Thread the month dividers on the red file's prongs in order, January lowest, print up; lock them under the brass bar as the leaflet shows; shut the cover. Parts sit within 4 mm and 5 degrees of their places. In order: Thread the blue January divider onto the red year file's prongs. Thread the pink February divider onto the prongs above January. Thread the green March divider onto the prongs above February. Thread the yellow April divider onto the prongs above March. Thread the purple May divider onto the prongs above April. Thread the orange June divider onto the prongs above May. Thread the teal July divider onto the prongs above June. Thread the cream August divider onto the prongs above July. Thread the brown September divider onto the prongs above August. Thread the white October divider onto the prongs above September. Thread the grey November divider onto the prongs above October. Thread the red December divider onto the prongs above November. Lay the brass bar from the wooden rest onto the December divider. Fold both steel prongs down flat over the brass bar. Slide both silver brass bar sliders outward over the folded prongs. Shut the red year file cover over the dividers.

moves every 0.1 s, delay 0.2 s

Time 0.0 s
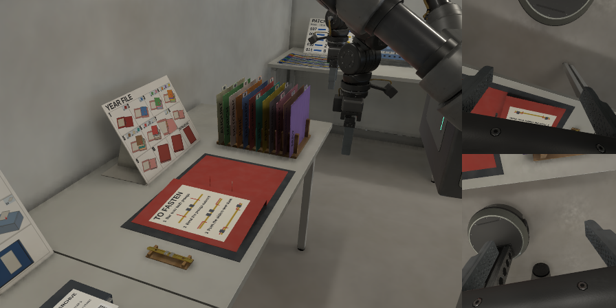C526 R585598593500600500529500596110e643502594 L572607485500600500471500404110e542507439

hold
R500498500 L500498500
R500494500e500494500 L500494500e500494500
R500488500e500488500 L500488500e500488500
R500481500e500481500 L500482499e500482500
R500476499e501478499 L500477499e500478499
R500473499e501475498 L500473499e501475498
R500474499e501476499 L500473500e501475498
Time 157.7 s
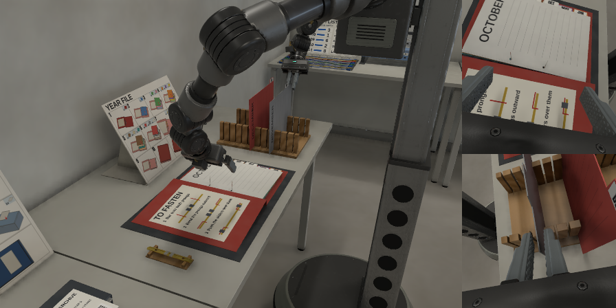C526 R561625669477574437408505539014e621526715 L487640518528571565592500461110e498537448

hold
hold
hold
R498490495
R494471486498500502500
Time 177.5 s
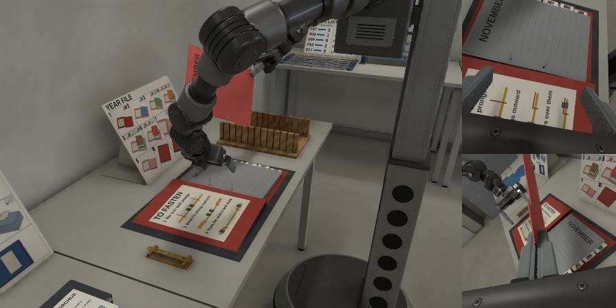C526 R515596610443533424436540565001e595546705 L487640518528571565592500461110e498537449

R512508459487513491500
R512508459487513491500
R512509459487513491500
R512509459486514491500
R512508459487514491500
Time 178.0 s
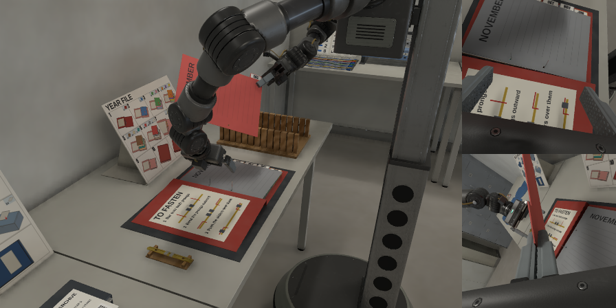C526 R521600589432527432460564566001e594565695 L487640518528571565592500461110e498537449

R512510460487514491500e513547452
R513513462487513492500e517544449
R513522467486513493500e525541448
R514533475485513494500e531535453
R513544484485512494500e531526460
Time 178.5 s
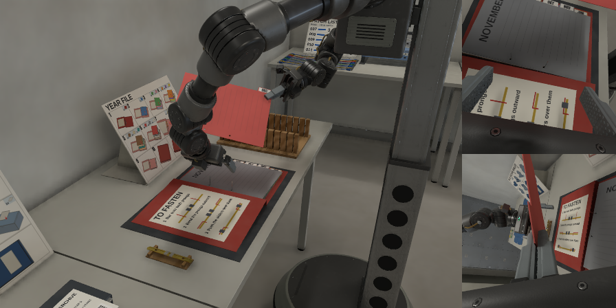C526 R527606570421525444486582556001e599589673 L487641518528571565592500461110e498537449

R512551493486511495500e528518469
R511556499487509496500e525513474
R511559502488508497500e522512474
R510557503489508498500e519511472
R511557503489508498500e517511467
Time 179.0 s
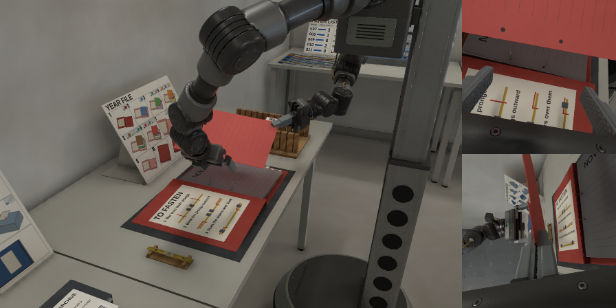C526 R533629565414520454503593535001e614601654 L487640518528571565592500461110e498537449

R510546501491506498500
R506524501
R502507500499501499500
R499500501
hold
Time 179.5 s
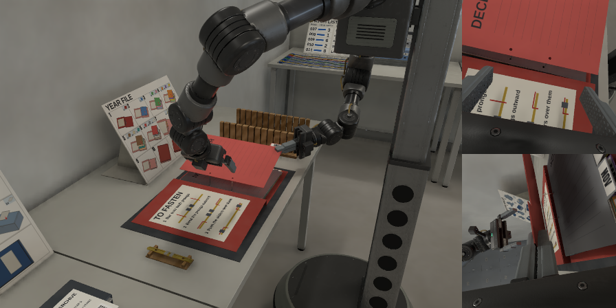C526 R537650565410517460508597522001e621605641 L487640518528571565592500461110e498537449

hold
hold
R500502500
R500505500
R500507500
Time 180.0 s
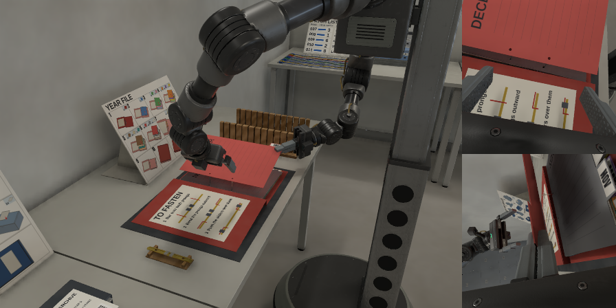C526 R537650565410517460509597522001e621605641 L487641518528571565592500461110e498537449

R500508500
R500511500
R500512500
R500512500
R500511500
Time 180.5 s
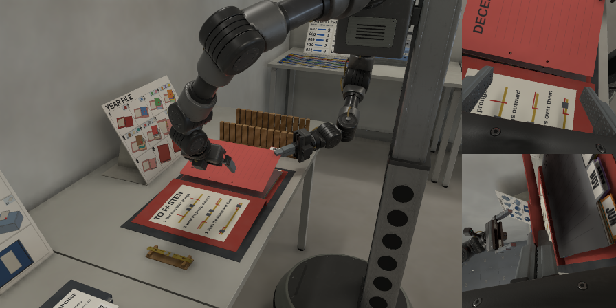C526 R537654566410517460509597522001e621606639 L487641518528571565592500461110e498537449

R500511500
R500510500
hold
hold
R500500501
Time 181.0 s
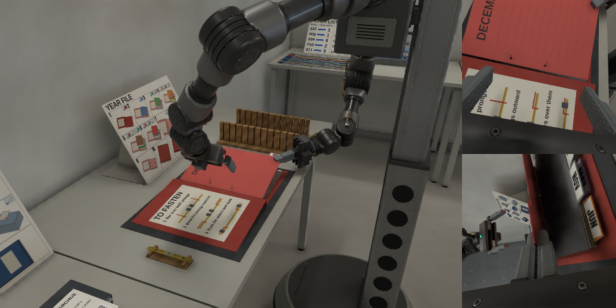C526 R537660565410517460509597522001e621606635 L487640518528571565592500461110e498537449

hold
hold
R500500500500500500531
hold
hold
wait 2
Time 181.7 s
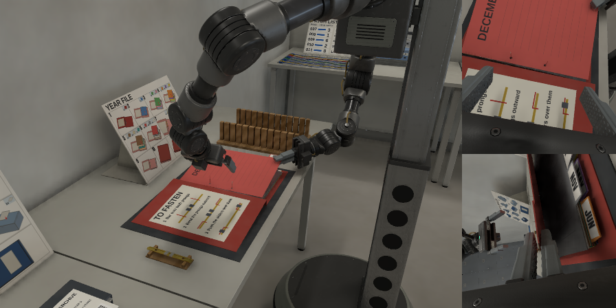C526 R537660566410518460509597522015e621606635 L487640518528571565592500461110e498537449

hold
R500501500504500498500
R499504499510500495500
R500507500516500493500e493498507
R501508502518500492500e493498507
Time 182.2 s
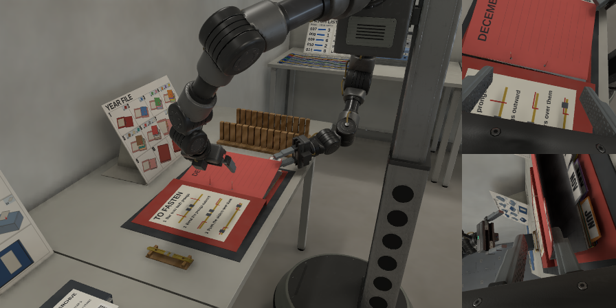C526 R537660565410519460510597523032e621606635 L487641518528571565592500461110e498537449

R504508507519500492500e496498509
R506506513518500492500
R508507516517500492500
R507508517516500493500
R506508513516500493500
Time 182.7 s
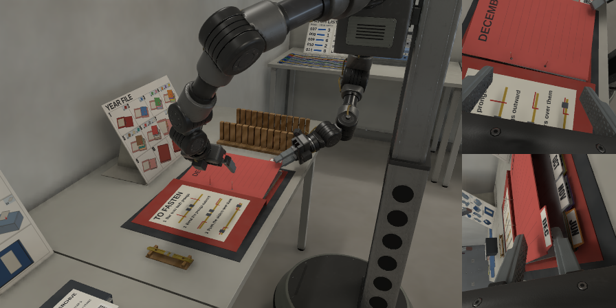C526 R538664569414542470522582553032e619606639 L487641518528571565592500461110e498537449

R504505509516500493500
R502502505516501493500e495501493
R502501505516501493500
R502500504513500494500
R502501503508500496500
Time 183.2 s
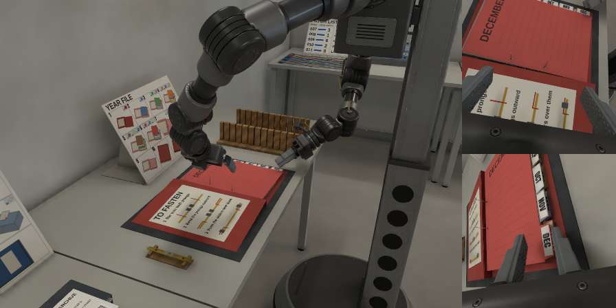C526 R540666574420558484531562573032e619605640 L487640518528571565592500461110e498537449

hold
hold
hold
R494490498
R486482496
R471484492
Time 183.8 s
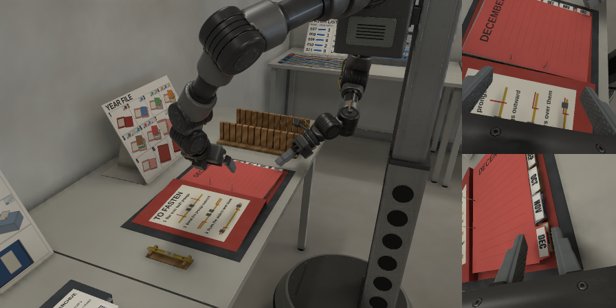C526 R541667575423563490533553578032e618606637 L487640518528571565592500461110e498537449

R460495489e471499488
R453500487e465498484
R454501487e467496483
R454500487e469495481
R453500487e469494480
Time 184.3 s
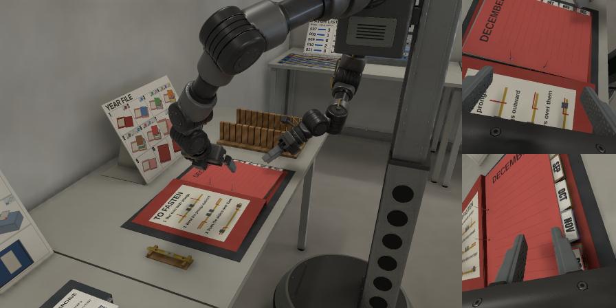C526 R526662571423563490533553578032e608606633 L487640518528571565592500461110e498537449

R454500488e469493478
R457502488e470492478
R469506492
R484510495
R496508498
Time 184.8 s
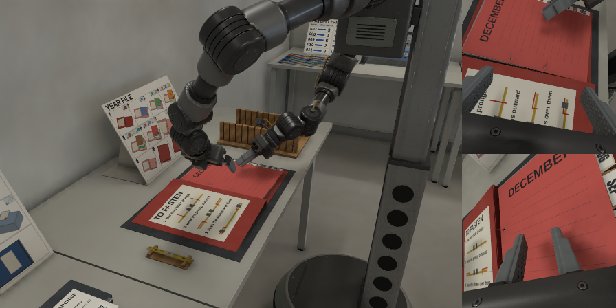C526 R503663564423563491533553578032e593602622 L487640518528571565592500461110e498537449

hold
R501501501
hold
hold
hold
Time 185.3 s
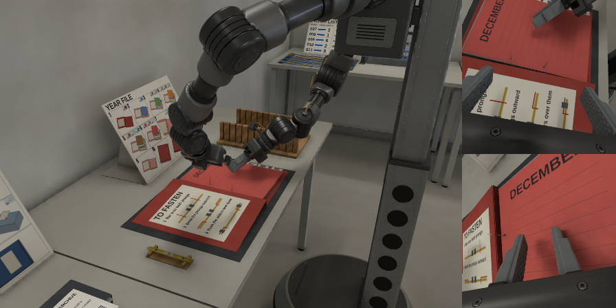C526 R499665562423563490533553578032e590601618 L487640518528571565592500461110e498537449

hold
R501501500
hold
R500501500
R500501500
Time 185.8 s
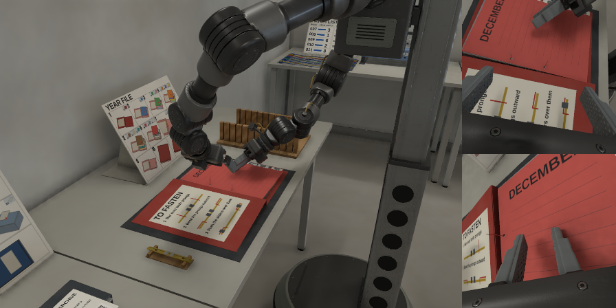C526 R499666562423563490533553578032e590601618 L487640518528571565592500461110e498537449

hold
R500501500
hold
hold
hold
hold
R500501500
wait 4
R500500500
hold
hold
hold
R499501501
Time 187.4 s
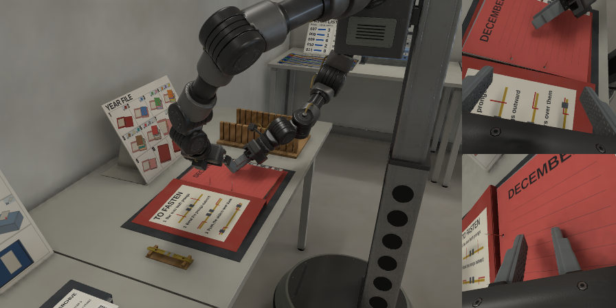C526 R499666563423563490533553578032e590601618 L487640518528571565592500461110e498537449

R498501501
R497500501
R497500501
hold
R499501501
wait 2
R503492500
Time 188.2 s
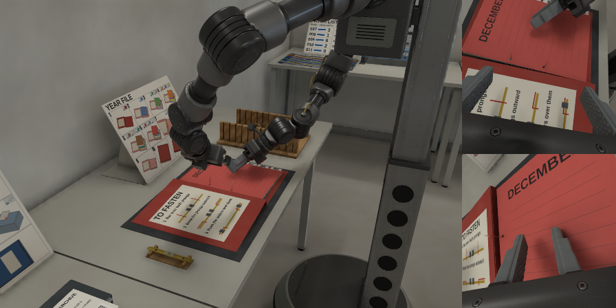C526 R499666563423563490533553578032e589601618 L487640518528571565592500461110e498537449

R508485501
R521487504
R533495509
R541500511
R541501512e526506521
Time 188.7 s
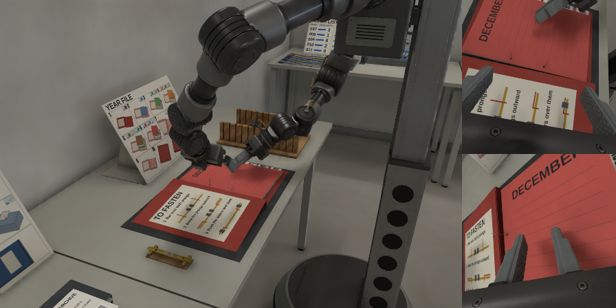C526 R502662563423563490533553578032e592602621 L487641518528571565592500461110e498537449

R541501512e525505520
R541502512e526504518
R541502511e528503516
R541502511e528502515
R541501512500500501500e528501514
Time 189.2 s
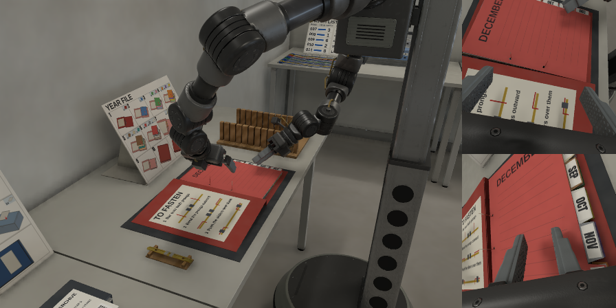C526 R520663569423563490533553578032e605605632 L487641518528571565592500461110e498537449

R539501511e527501513
R526501508
hold
hold
hold
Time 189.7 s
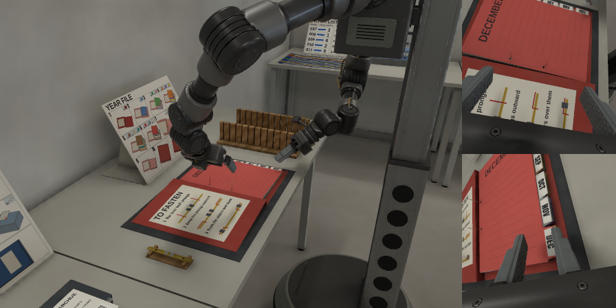C526 R540663575423563490533553578032e618606639 L487640518528571565592500461110e498538449

hold
R509493504 L494502491497493499460
R518485508 L489504482493486497460
R523481511 L486506476490482496460
R522481511 L486507475490482496460
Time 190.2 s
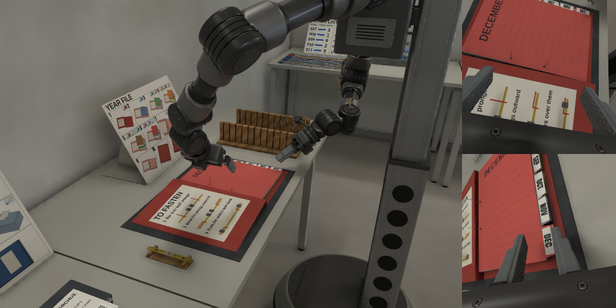C526 R541663576423563490533553578032e619606639 L486641517526572565593499463110e499537448

R521482512 L485507475490482497460
R522482511e516496512 L484506476490482497470
R522481511e516496511 L484506476490482496500
R521482510e516496509 L485506475490482496500
R513489507 L485506474490482497500
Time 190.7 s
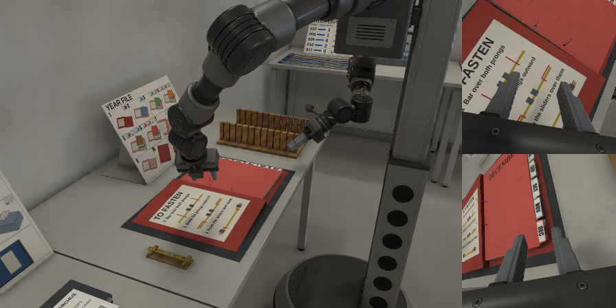C526 R552653581423563490533553578032e627604646 L479644505512580558599489494041e503536442

R505495502 L486506475490482497500
L486507475490482496500
L485507475490482496500
L485507474490482496500
L486506474490482497500
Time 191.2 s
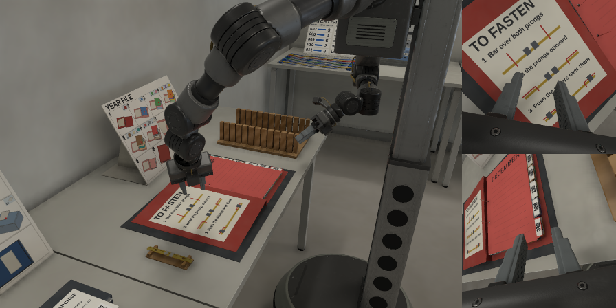C526 R558648584423563490533553578032e632603649 L472647493502589546595484527040e505535440

L487506474490483497500
L487506474490482496500
L486506475490482496500
L486506475490482496500
L486505474490483497500
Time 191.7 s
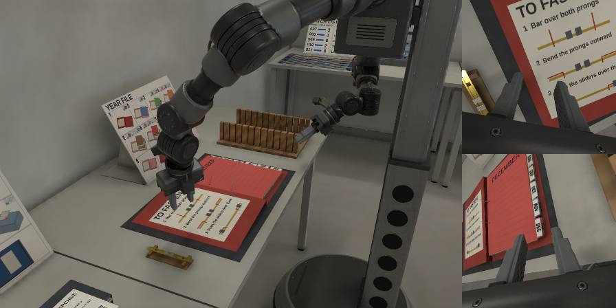C526 R558648584423563490533553578032e632603649 L466650479496595531581485557040e504535440

L487505474490482497500
L488505474489482496500
L488505474489482496500
L487505474490482496500
L488505476491483497500
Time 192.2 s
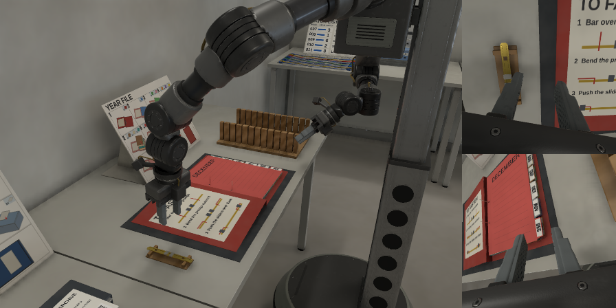C526 R558648584423563490533553578032e632603649 L459653466496599513558491581040e501537444

L492503484493489498500
hold
hold
hold
hold
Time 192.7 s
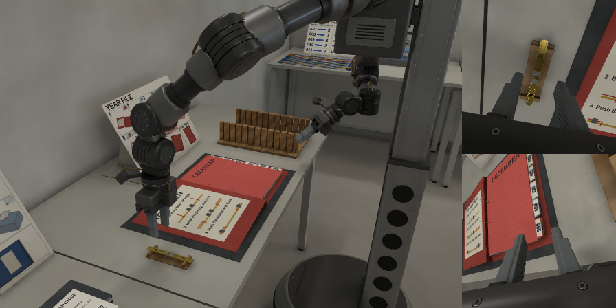C526 R558648584423563490533553578032e632603649 L455655457500600500539500592040e498540451

L507514497
L513527495
L516534494
R500500500 L512531496
L508528498501501500500
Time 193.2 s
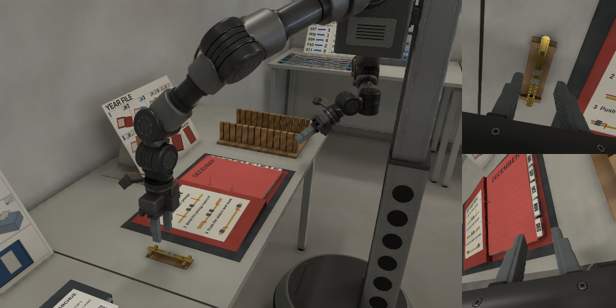C526 R558648584423563490533553578032e632603649 L457660456500600500539500592040e499544451

L503523499
L501514500
hold
hold
hold
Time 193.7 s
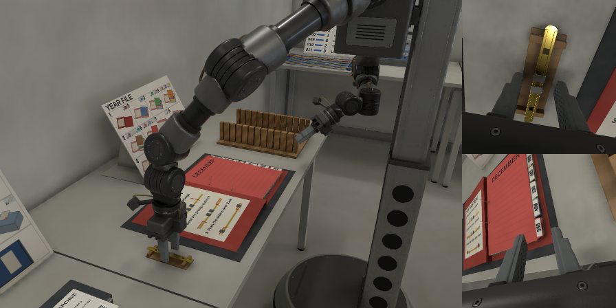C526 R558648584423563490533553578032e632603649 L461672455500600501540499592040e500554456

hold
L500500500499500500460
hold
L500500501500500500500
hold
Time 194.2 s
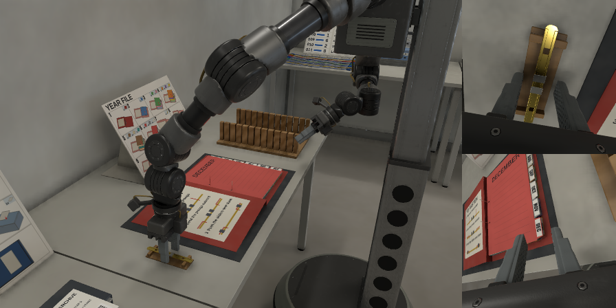C526 R558648584423563490533553578032e632603649 L461672455500600500539500592040e501554456

hold
hold
L500488501
L501468502e497468479
L504458512
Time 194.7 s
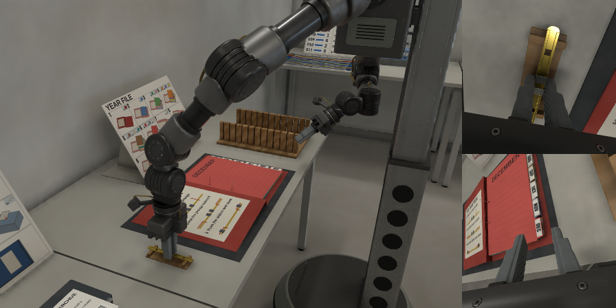C526 R558648584423563490533553578032e632603649 L461673455500600500539500592013e500554456

L512467529
L518483545
L520493552
L520498553
L520500553
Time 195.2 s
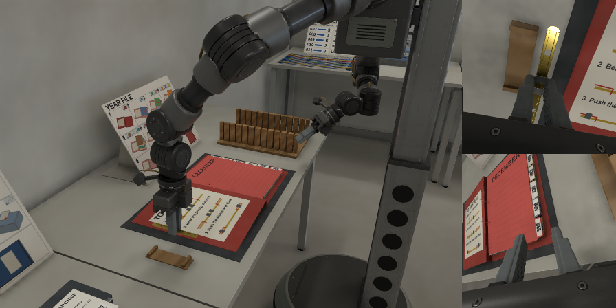C526 R558648584423563490533553578032e632603649 L464659465499600500539500592013e500541448

L521499554
L521499552e489506523
L520499553
L520499553
L521500553
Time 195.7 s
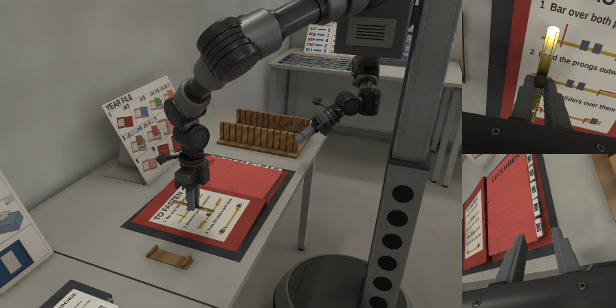C526 R558648584423563490533553578032e632603649 L474658491500600500539500592013e496543455

L521499553
L520500552
L520501552
L520504553e493513545
L520508552
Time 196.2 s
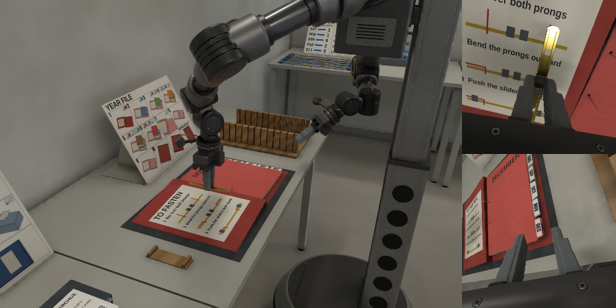C526 R558648584423563490533553578032e632603649 L483658517500600500539500592013e491548471

L516508541
L509505523
hold
L500500499
hold
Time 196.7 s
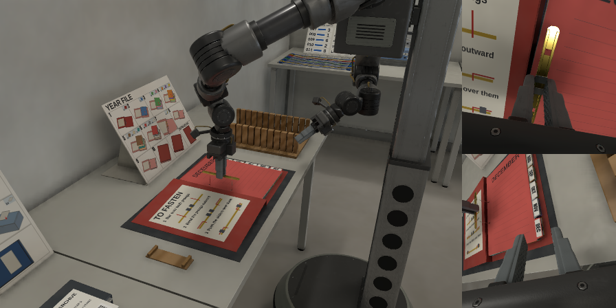C526 R558648584423563490533553578032e632603649 L491661539500600500540500592013e489554489

hold
hold
L500503500499500500500
L500506499
L501509499
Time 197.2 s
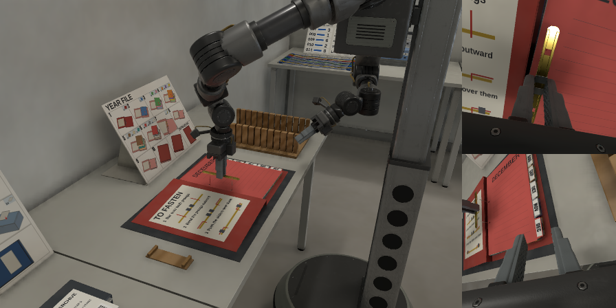C526 R558648584423563490533553578032e632603649 L491661539500600500539500592013e489554489

L500510499
L500512500
L500513500
L500513501
L500512500
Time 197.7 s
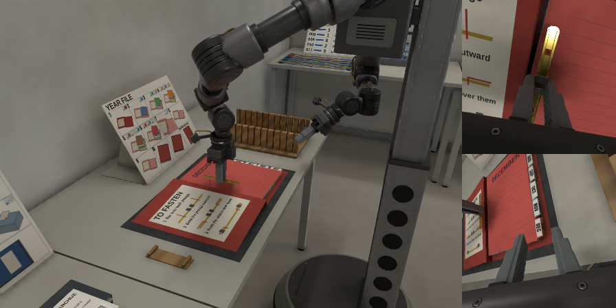C526 R558648584423563490533553578032e632603649 L491665538500600499539501592013e490557490

L500509500
L500507500
hold
hold
L500500500
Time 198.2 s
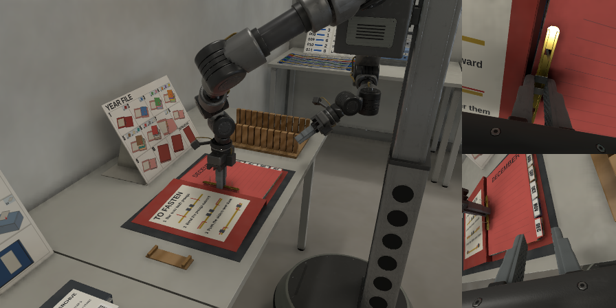C526 R558648584423563490533553578032e632603649 L491670538500600499539500592013e492560492

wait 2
L500500500500500500514
L500500500500500500504
L500497500
L501491500
L500489500500488500500
L500493500500468500500
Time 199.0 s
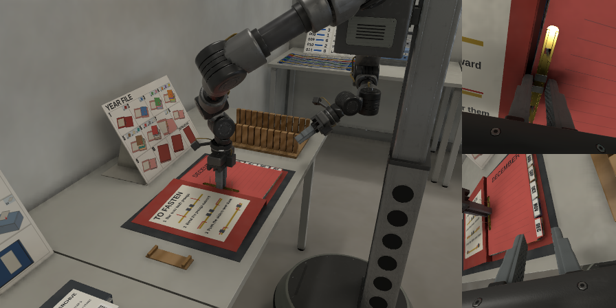C526 R558648584423563490533553578032e632603649 L491671538500600500539500592017e492560492

L500498500500451500500
L501500500500444500500
L500500500500443500500e508511493
L500500500500442500500
L499500500500442501500
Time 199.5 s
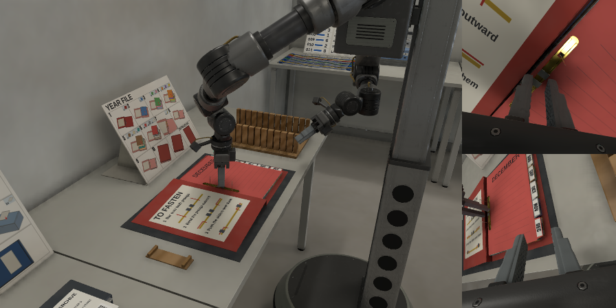C526 R558648584423563490533553578032e632603649 L491668539500600500485500599017e494563488

L500501499499443500500
L500500499500454500500
L500500500500475500500
hold
hold
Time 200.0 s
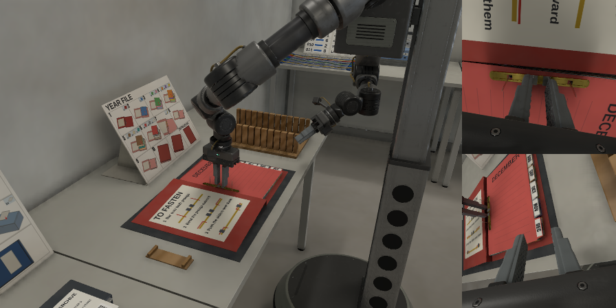C526 R558648584423563490533553578032e632603649 L491668538500600500411500545017e498568485

L500500501500500500500
hold
hold
L500500500500500500540
L500500500500500500540
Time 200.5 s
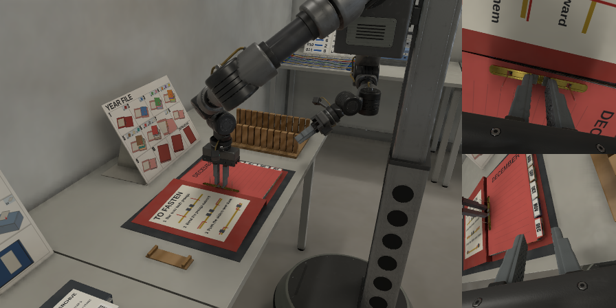C526 R558648584423563490533553578032e632603649 L491668538500600500408500539017e499569485

L500500500500500500540
L500500500500500500540
L501500499500500500540
L501500499500500500540
L500500500500500500540
L500500500500501500540
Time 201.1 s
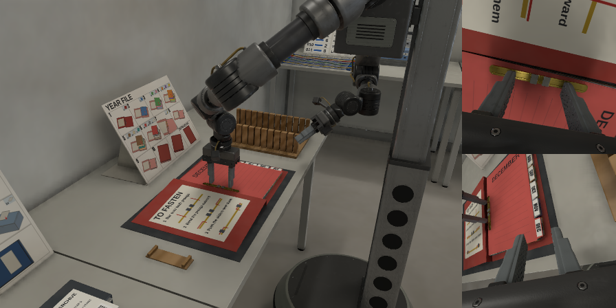C526 R558648584423563490533553578032e632603649 L491668538500600500408500539057e499569485

L500499500500500500534
hold
L500500500
hold
hold
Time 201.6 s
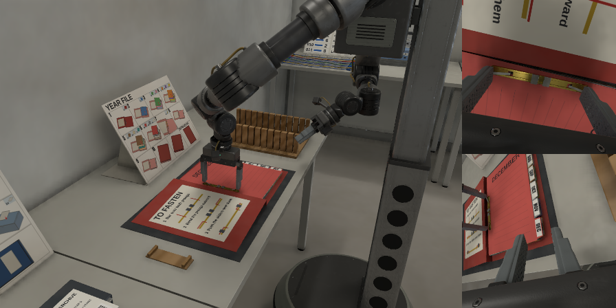C526 R558648584423563490533553578032e632603649 L491668538500600500408500539110e499569485

L500503501
L499506501
L500508501
L500508500
hold
hold
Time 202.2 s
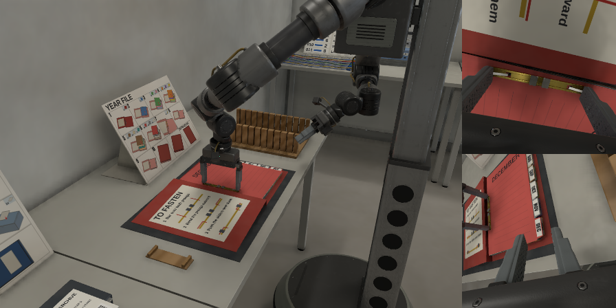C526 R558648584423563490533553578032e632603649 L491669539500600500408500539110e499570486

hold
L500497500500500500460
L500492500500500500460
L500492500500500500460
L500496500500500500460
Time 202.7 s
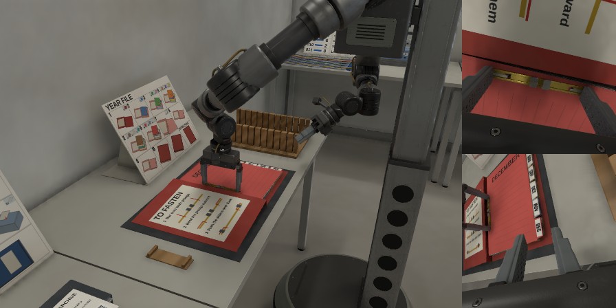C526 R558648584423563490533553578032e632603649 L491670539500600500408500539110e500570486

L500500499500500500460
L500500500500500500460
L500500500500500500460
L500500500500500500461
hold
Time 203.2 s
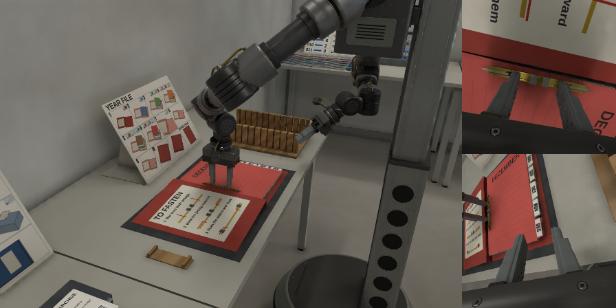C526 R558648584423563490533553578032e632603649 L491668539500600500408500539040e499569485

hold
L500503500
L500505500
L501505500
hold
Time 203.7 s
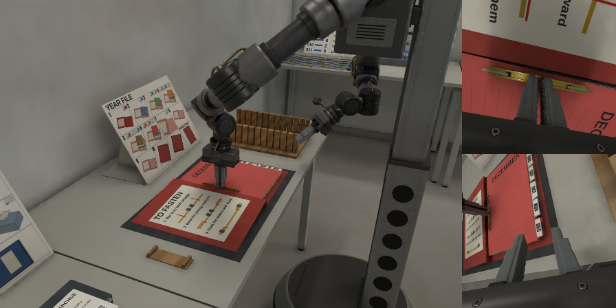C526 R558648584423563490533553578032e632603649 L491669539500600500408500539006e499569485

hold
hold
L500501500
L500502500
L500503500
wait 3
